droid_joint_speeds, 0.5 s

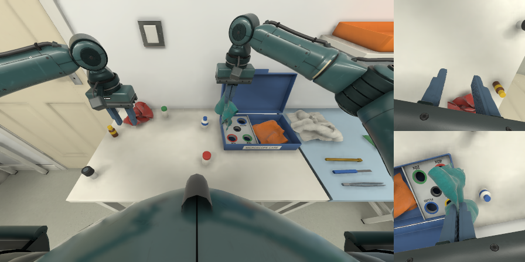R joints 91 26 -78 80 89 -102 54, 525 -116 205, -1 2 -100, -1 100 2, 3. L joints 97 55 -89 110 96 -94 55, 432 236 183, 0 0 -100, 0 100 0, 40. Torso joints 346. Base. Head 0 48. Camera 108 0 492, 67 0 -74, 0 -100 0

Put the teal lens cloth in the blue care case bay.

[0.00, -0.01, 0.00, 0.00, 0.00, 0.00, 0.00, 1.00, 0.00, 0.00, 0.00, 0.00, 0.00, 0.00, -0.01, 0.63, 0.000, 0.016, -0.096, -0.003, 0.00, 0.00]
